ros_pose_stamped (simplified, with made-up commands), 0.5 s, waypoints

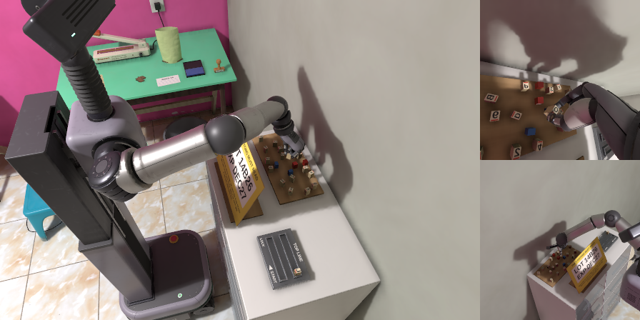R 580 -21 91, -14 14 -98, 72 -67 -20, 4, tips 13 27 104, 13 51 105, 6 37 53, -9 36 47. Base. Camera 264 -672 899, 14 63 -76, 97 -23 -2
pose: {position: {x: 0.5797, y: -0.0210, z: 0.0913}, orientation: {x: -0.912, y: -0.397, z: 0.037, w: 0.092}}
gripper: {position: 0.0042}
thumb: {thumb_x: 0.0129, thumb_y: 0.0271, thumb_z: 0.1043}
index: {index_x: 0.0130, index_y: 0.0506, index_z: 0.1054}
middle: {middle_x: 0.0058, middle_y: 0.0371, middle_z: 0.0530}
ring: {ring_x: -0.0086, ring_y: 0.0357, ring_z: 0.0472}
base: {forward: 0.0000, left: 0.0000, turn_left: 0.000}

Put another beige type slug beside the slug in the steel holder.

pose: {position: {x: 0.5459, y: -0.2288, z: 0.0939}, orientation: {x: -0.855, y: -0.512, z: 0.046, w: 0.073}}
gripper: {position: 0.0000}
thumb: {thumb_x: 0.0138, thumb_y: 0.0367, thumb_z: 0.1011}
index: {index_x: 0.0152, index_y: 0.0399, index_z: 0.1026}
middle: {middle_x: 0.0057, middle_y: 0.0371, middle_z: 0.0529}
ring: {ring_x: -0.0086, ring_y: 0.0357, ring_z: 0.0470}
base: {forward: -0.0002, left: 0.0000, turn_left: 0.000}
